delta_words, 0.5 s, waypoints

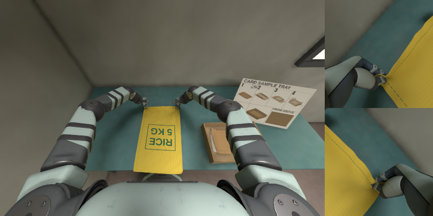R 110 699 489, -15 95 -27, -15 25 96, 0, tips 13 39 101, 19 43 106, 3 40 106, -11 38 102. L -129 700 493, 16 95 -26, -13 -24 -96, 0, tips 11 -35 104, 18 -41 105, 3 -38 105, -11 -38 102. Base. Head 0 55. Camera 1549, 0 82 57, 100 0 0

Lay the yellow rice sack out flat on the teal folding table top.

R right 3 down 25 away 32 cw 9 tipleft 4t506530478i495472483m503485490r500500500 L left 2 down 25 away 30 tipnear 1 ccw 8 tipright 4t508460472i495527483m502512492 B500500500
